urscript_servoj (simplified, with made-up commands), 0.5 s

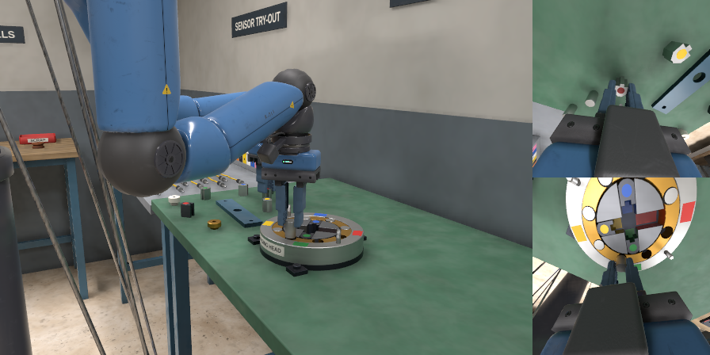R joints -21 -8 116 0 -108 -19, 359 -110 939, 0 0 -100, 64 -77 0, 19. L joints 3 16 79 0 -96 -82, 536 242 896, 0 0 -100, -98 -19 0, 21. Torso joints 799. Base. Camera -86 -719 1188, 53 82 -23, 84 -54 0
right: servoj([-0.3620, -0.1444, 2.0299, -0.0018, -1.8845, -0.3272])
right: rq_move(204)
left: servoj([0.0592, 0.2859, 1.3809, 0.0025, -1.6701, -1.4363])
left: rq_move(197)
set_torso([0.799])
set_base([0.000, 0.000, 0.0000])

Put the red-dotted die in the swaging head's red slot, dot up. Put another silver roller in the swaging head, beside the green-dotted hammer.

right: servoj([-0.3614, -0.1532, 1.9705, -0.0017, -1.8165, -0.3276])
right: rq_move(255)
left: servoj([0.0595, 0.2861, 1.3784, 0.0026, -1.6673, -1.4366])
left: rq_move(255)
set_base([0.000, 0.000, -0.0001])
